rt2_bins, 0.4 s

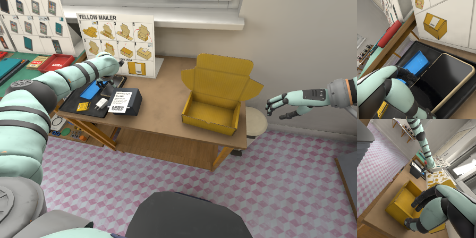R 479 -192 885, 3 17 -99, 17 97 17, 24, tips 12 21 104, 18 57 105, 3 58 105. L 607 537 726, 0 0 -100, -3 -100 0, 70, tips 13 5 105, 18 -79 105, 3 -78 105. Base. Head 14 45. Camera 200 20 1243, 49 17 -86, 24 -97 -6

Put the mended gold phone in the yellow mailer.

0 128 128 128 128 128 128 180 128 128 128 128 128 128 128 128 128 127 128 133 128 128 128 93 129 107 128 128 144 128 128 133 128 128 128 128 128 128
